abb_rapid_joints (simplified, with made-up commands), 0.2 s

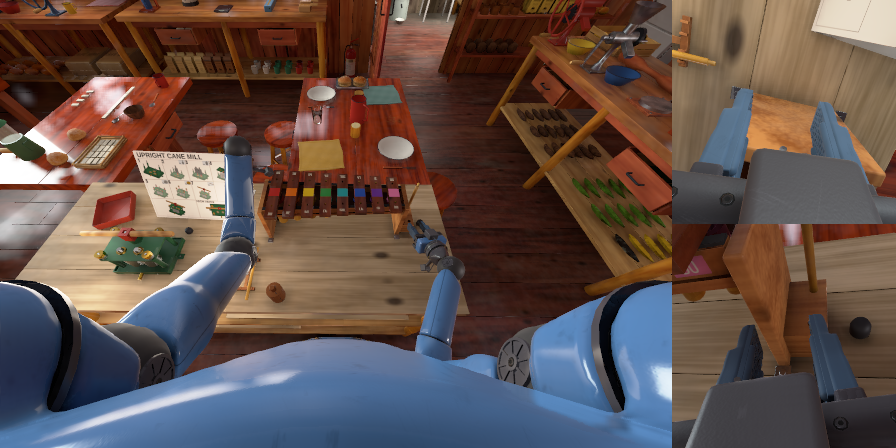R joints 26 -9 100 54 -43 -59, 552 -306 948, 91 17 -38, 17 -98 -3, 39. L joints 7 38 72 -15 -108 81, 636 342 1022, -1 24 -97, 100 6 0, 48. Torso joints 762. Base. Head 0 57. Camera 99 0 1674, 54 0 -84, 0 -100 0
T_ROB_R: MoveAbsJ [25.6,-8.9,100.5,53.8,-43.0,-58.6], v10, fine, tool0;
T_ROB_R: g_MoveTo 39.3;
T_ROB_L: MoveAbsJ [7.4,38.1,72.1,-14.7,-108.5,81.2], v10, fine, tool0;
T_ROB_L: g_MoveTo 48.5;
Set_torso [762.0];
Set_base [0.0,0.0,0.0];
Set_head [0.0,57.4];

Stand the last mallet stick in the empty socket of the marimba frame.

T_ROB_R: MoveAbsJ [21.2,-11.2,106.1,41.0,-45.3,-45.1], v300, fine, tool0;
Set_base [0.0,0.1,0.0];
